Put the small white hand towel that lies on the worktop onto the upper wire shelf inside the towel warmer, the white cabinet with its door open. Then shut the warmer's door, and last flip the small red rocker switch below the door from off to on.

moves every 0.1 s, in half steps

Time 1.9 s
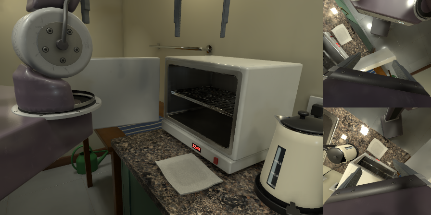C517 R526497401500600500403500525110e477437360 L429489420500600500403500525110e382435380

R496498499500500500495 L496498499500500500487
R495514496503506499500 L495502509500502500500
R494538494503518499489 L494510525503506499470
R492560493505528497500 L494516538505510497500
R492572493505534497493 L494518546507512498483
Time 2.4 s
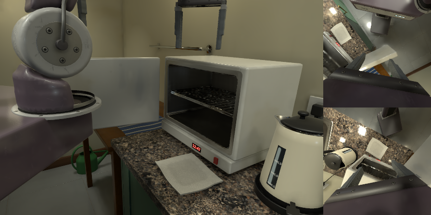C517 R525507400501600502408500538092e475436358 L428491426501600502404500530066e382435382

R492576491508536496500 L492520552507512498500
R491578489508536496494 L494520553507514498483
R491580489506536495500 L494520553507514498500
R491578489506536495493 L492520552507512498483
R493578489506536495500 L495518551508512496500
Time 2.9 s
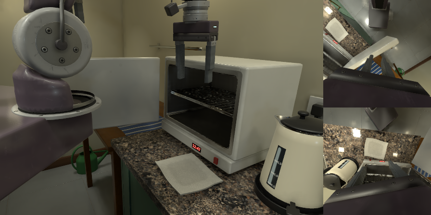C517 R524529397506600507425500567079e474435356 L427497440503600507409500541029e384437387

R493578489506536495494 L495518551508512496483
R493578489504536495500 L495518551508514496500
R493578489504536495495 L495520551507514498488
R492572491504532495500 L493518548505512497500
R492564491504528495500 L493516542505510497500
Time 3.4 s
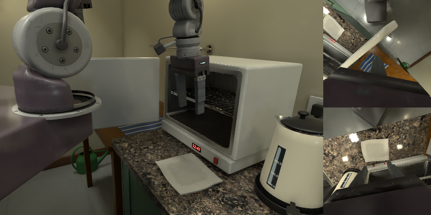C517 R522549395512599507450500587068e478437360 L427502454507599511414500551000e385441394

R494542494502520494500 L495510528505506497500
R495516494
hold
R499496497502500501500
hold
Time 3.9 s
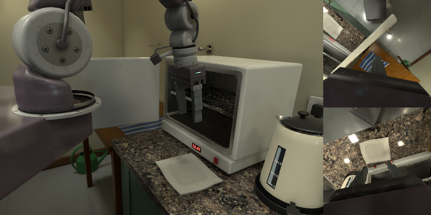C517 R522553394514599507456500590068e480439362 L426503456508599513415500553000e385441395

R498498499
hold
hold
R497496497 L494498498
R495496496
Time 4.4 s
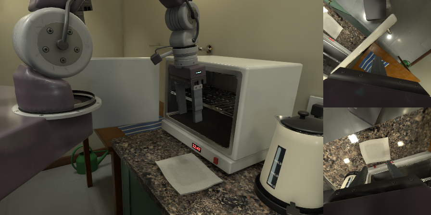C517 R522553395514599507456500590068e480439362 L426503456508599512415500553000e385441395

R495496496 L495496496
hold
hold
hold
R498502499 L496504499
R498514499e500516500 L496516499e500518500
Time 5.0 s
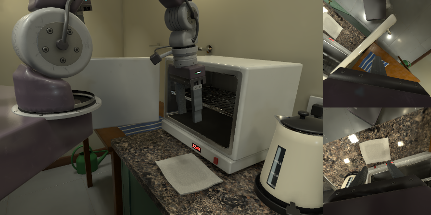C517 R522554394514599507456500590068e480438362 L426504456508599513415500553000e385441395

R496530499e498534499 L497532497e500536500
R497544497e500546500 L497544497e500546500
R499554497e505548506 L499552497e500544500
R499552497e506548506 L498552499e500544500
R498542499e499544502 L498544499e500544500
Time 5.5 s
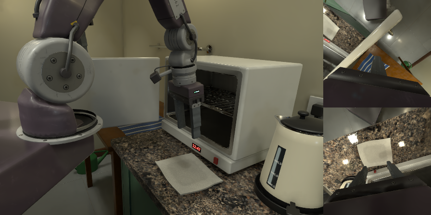C517 R522567394514599507456500590068e480450363 L426516456508599512415500553000e385452395

R498538499e498542499 L497540497e500544500
R496540499e500544500 L497540497e500544500
R497540497e500544500 L497540497e500544500
R497536497e496542499 L496538499e499544502
R498526499e493536496 L496526499e501542503
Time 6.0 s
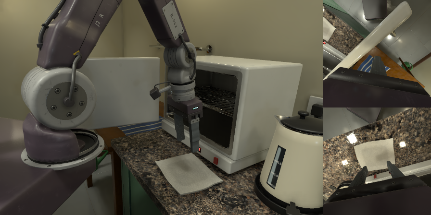C517 R522577394514599507456500590068e480461363 L426527456508599512415500553000e385463395

R498512499 L496512499
L497502497
hold
hold
hold
R503528499
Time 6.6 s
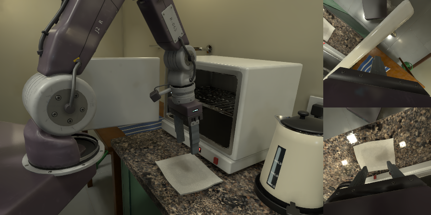C517 R522578394514599507456500590068e479463362 L426528456508599513415500553000e385466395

R506558500
R508576500
R510578501
R506562500
R501540498
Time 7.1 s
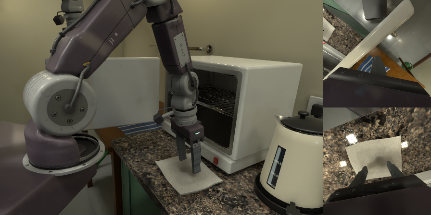C517 R524596395513599507456500590068e491473370 L426528456508599513415500553000e385466395

R499524497
R497516497501500498489
R498508499
R498506499500500500490
R498506499500500500500
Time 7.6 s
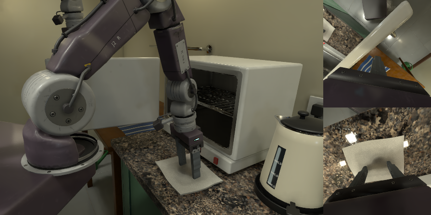C517 R524599395514599507456500590068e492475372 L426528456508599513415500553000e385466395

hold
R499506497501500498490
R499506497501500498490
R499506497501500498490
R499506497500500500490
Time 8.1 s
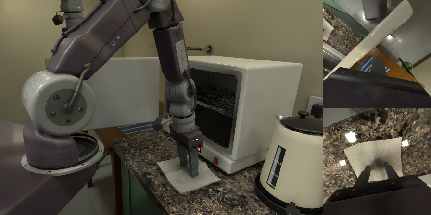C517 R524599395516598508456500590049e492475372 L426528456508599513415500553000e385466395

R499506497500500500490
R499506497500500500490
R498506499501500498490
R498506499501500498490
R499504497500500500490 L500498500
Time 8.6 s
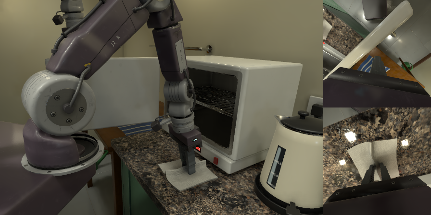C517 R524599395517598508456500590021e492474372 L426528456508599513415500553000e385466395

R501506498500500500490
R501506498500500500490
R499504497500500500494
R501506498500500500494
hold
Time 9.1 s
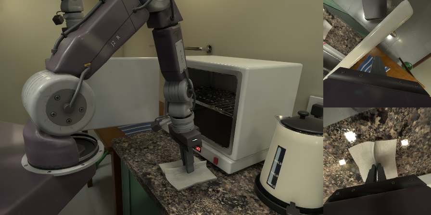C517 R524599395517598509456500590007e492474372 L426528456508599513415500553000e385466395

hold
hold
R501480498497500501500
R501452498
R499422502500498500500
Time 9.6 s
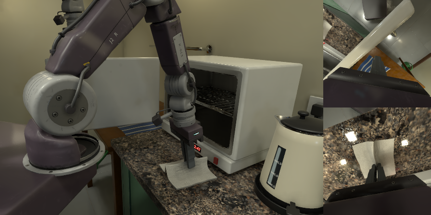C517 R525595395517598508456501590006e489472370 L426528456508599512415500553000e385466395

R494406505503498497500
R493398515507496485500
R493402521508494473500
R494408525508492467500
R494416527509494465500
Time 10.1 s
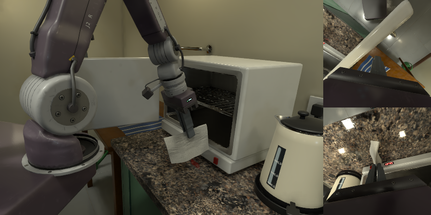C517 R524568400535593515452504587006e471460358 L426528456508599512415500553000e385466395

R494420527507494464500
R494420525508494463500
R494418525506494462490
R496416526506494462500
R496420526503496463500
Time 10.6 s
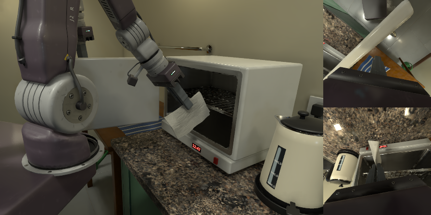C517 R522547407562575522450516585005e458456348 L426528456508599512415500553000e385466395

R495430522502498467500
R496458511502498480500
R499484504
hold
hold
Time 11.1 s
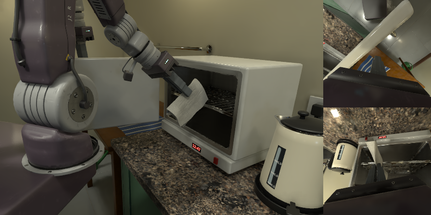C517 R522540409571567524452521585005e456455346 L426528456508599513415500553000e385466395

R499500497
hold
hold
R499502496498500499500
hold
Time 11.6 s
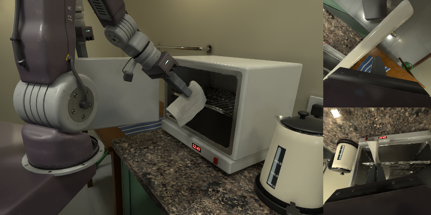C517 R522540409571567523452522585005e456455346 L426528456508599513415500553000e385466395

hold
hold
hold
hold
hold
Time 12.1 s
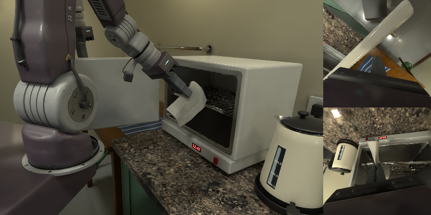C517 R522540409571567523452522585005e456455346 L426528456508599513415500553000e385466395

hold
hold
hold
hold
hold
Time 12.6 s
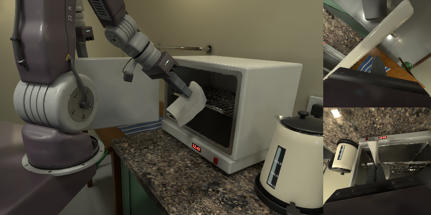C517 R522540409571567523452522585005e456455346 L426528456508599513415500553000e385466395

hold
hold
hold
hold
hold
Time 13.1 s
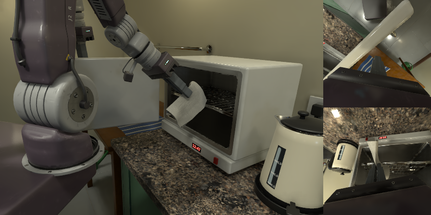C517 R522540409571567523452522585005e456455346 L426528456508599513415500553000e385466395

hold
hold
hold
hold
hold
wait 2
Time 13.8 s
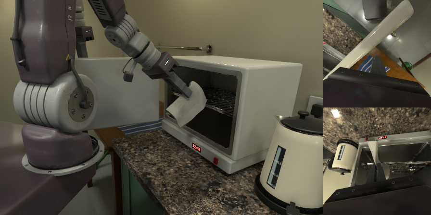C517 R522540409571567523452522585005e456455346 L426528456508599513415500553000e385466395

R507496519507502490500
R517492541515504480500
R521490559521504473500
R523488568524502470500
R522488570527500467500
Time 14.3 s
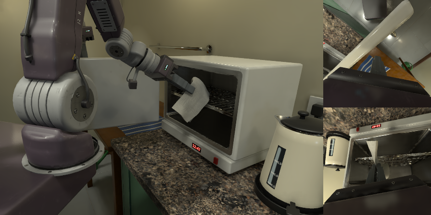C517 R527539420581551528458518589005e459458359 L426528456508599513415500553000e385466395

R522486570529500467500
R520486569529498469500
R523488568528498471500
R538492566527496473500
R554498563524496478500
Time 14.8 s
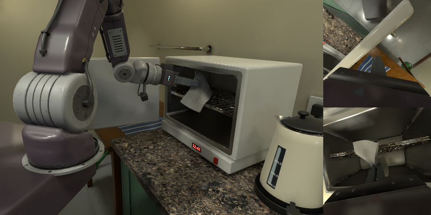C517 R534537439590520538460507591005e464468381 L426528456508599513415500553000e385466395

R564506550515498486500
R570512537
R571514529
R569514526
R562512524
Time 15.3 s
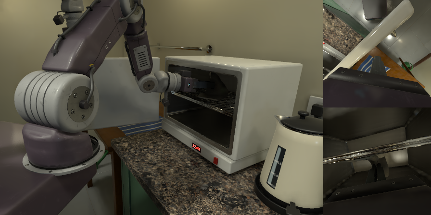C517 R552540450591512540460503591005e475479390 L426528456508599513415500553000e385466395

R550510520500500500540
R531506510500500500540
R510500501502500501540
R499496496502500501535
hold
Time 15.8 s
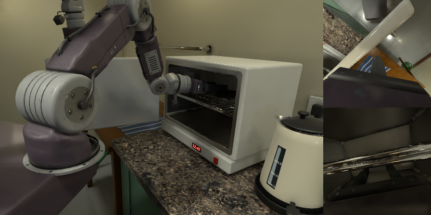C517 R559542453591512540460503591060e479483391 L426528456508599512415500553000e385466395

hold
hold
hold
R498498499
hold
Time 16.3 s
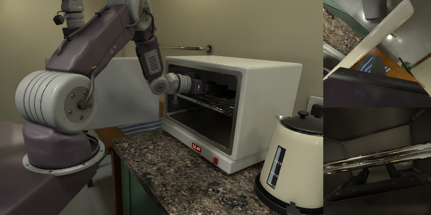C517 R559542453591512540460503591060e480483391 L426528456508599512415500553000e385466395

R489496494500500500503
R465490485
R441482473500500500504
R423476463
R418476455499500502500
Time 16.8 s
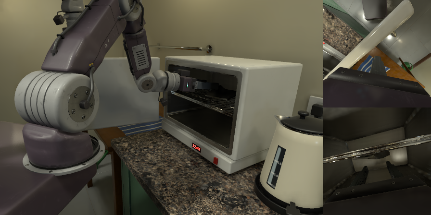C517 R549539448591512540459503591064e473477389 L426528456508599512415500553000e385466395

R417480443496500507500
R423486432493500515500
R432492418491502522500
R440494412490502526500
R448496419490502526500
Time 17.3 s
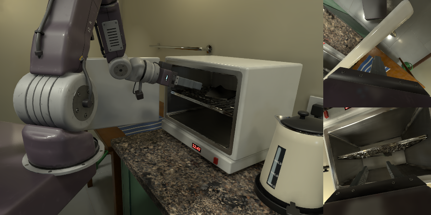C517 R528536428587530539458502591064e462463372 L426528456508599512415500553000e385466395

R460500435491502520500
R478500464496502511500
hold
hold
hold
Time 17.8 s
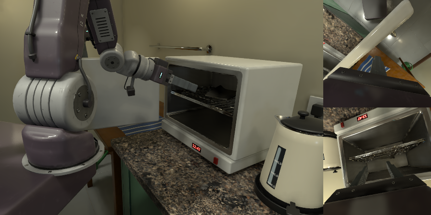C517 R524536422585537538459501591064e459458361 L426528456508599512415500553000e385466395

hold
hold
hold
R499496496
hold
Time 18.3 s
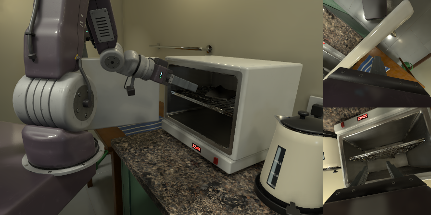C517 R524536422585537538459501591064e459458361 L426528456508599513415500553000e385466395

R499496497
hold
hold
R513490464496508507507 L507500477500502500500
R527480429493518517514 L518502451497506501500
R537470403493524523500 L531500422497512501500
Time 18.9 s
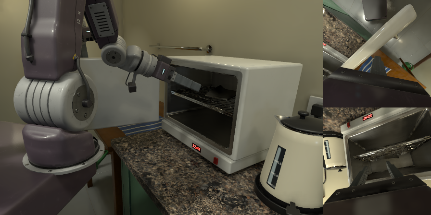C517 R526535418585541533463502593064e458456354 L427528454508599512416500554000e385465393

R540468393494528525516 L540498406497518501500
R541466389494530525500 L551498399497526501500
R541466391494530525506 L558498401497530501500
R540468393496530526500 L567500406500530500500
R540468393498530527507 L574500412501532496500
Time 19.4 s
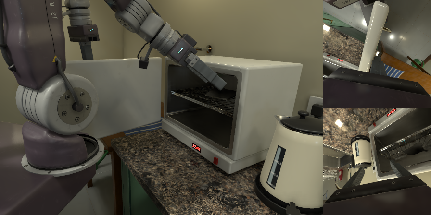C517 R538526387577563509489500599091e450455336 L442528427508599510430499572000e386461381

R538466392498530527500 L583500417502532494500
R538464392498530527507 L589498423502532492500
R538466392500530527500 L597500432504534489500
R537468396502530526505 L603500440505534485500
R531470407504526522500 L610502451507532483500
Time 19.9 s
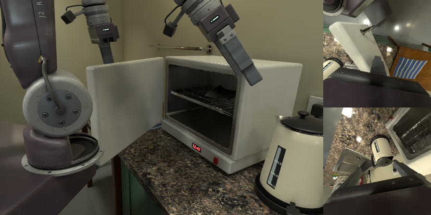C517 R548517360560580492514499599110e450455339 L466528408518598510454500589000e395464377

R524476424502522520500 L615502461509530480500
R514486454 L618504472508524475500
R503494482499506504500 L619508483507518471500
L618512497508514469500
L619514508508508467500
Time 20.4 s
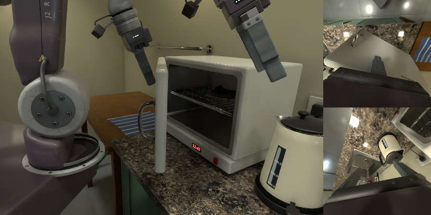C517 R552514349551585488524499597110e455455341 L497531400539591511473500596000e408472376

L620518519509504463500
L616522526510502461500
L604522531510500461500
L586518533509498465500
L563514532507498471500
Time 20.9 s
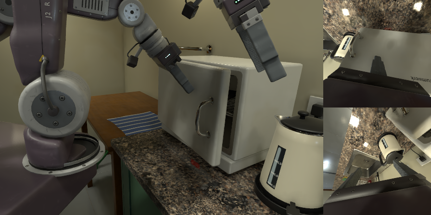C517 R552514349551585487524500597110e455455341 L525536406565574517474500597000e419484378

L544510526505498477500
L522504517
L506500508
hold
hold
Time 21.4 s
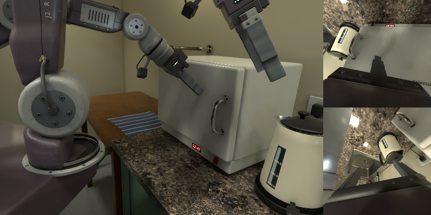C517 R552514349551585487524500597110e455455341 L531538409572567519474500596000e421487379

hold
hold
R497500501
R497500503 L497498503
hold
R497498501
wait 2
L496524486500502500500
